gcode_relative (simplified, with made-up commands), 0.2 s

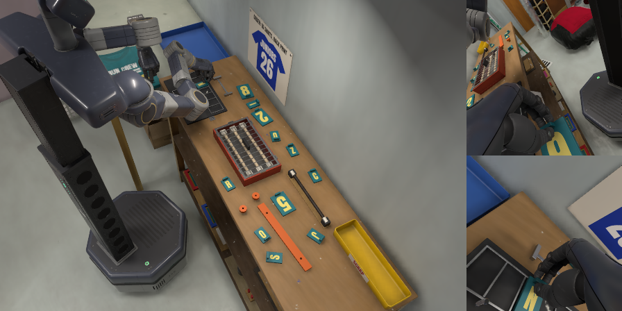R 580 31 38, 3 -12 -99, 95 -32 6, 2, tips 15 38 125, 24 56 125, 6 55 125, -10 43 56, -22 42 51. L 370 176 82, -8 -2 -100, 35 93 -4, 3, tips 15 -39 124, 23 -57 125, 6 -57 125, -10 -43 56, -22 -42 51. Base. Camera -304 -980 1243, 44 41 -80, 69 -72 0

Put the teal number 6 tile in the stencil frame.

T1 G91 G1 X-1.5 Y1.9 Z-1.7 A0.3 B0.4 C0.1 S0.0
T2 G91 G1 X0.0 Y0.0 Z0.0 A0.0 B0.0 C0.0 S0.0
